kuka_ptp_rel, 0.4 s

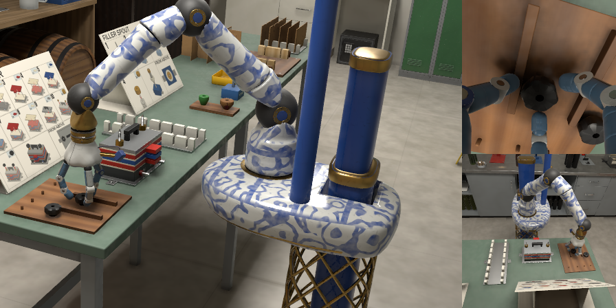R joints -31 40 12 93 -10 48 -30, 449 319 883, 0 0 -100, 22 98 0, 47, tips 0 -31 146, 27 16 147, -27 16 146. Torso joints 529. Base. Camera -324 1637 1635, 27 -89 -38, -94 -32 8

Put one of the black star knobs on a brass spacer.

PTP_REL {A1 -0.02, A2 0.03, A3 0.00, A4 -0.06, A5 -0.01, A6 0.04, A7 0.02}
GRIP(36.1)
SET_thumb({thumb_x 0.0, thumb_y 0.3, thumb_z 0.2})
SET_index({index_x -7.2, index_y -3.8, index_z -0.5})
SET_middle({middle_x 6.5, middle_y -4.4, middle_z 0.1})
